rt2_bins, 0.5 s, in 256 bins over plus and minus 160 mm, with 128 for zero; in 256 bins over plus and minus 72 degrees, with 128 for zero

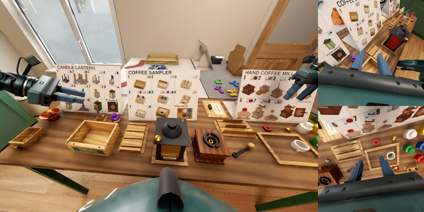R 530 -555 230, 0 0 -100, 0 -100 0, 45. L 424 332 259, 39 -74 -55, -88 -47 0, 36. Base. Camera 113 6 501, 76 5 -65, 7 -100 0

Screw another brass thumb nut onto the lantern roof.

0 128 128 128 128 128 128 152 128 128 128 128 128 128 173 128 63 128
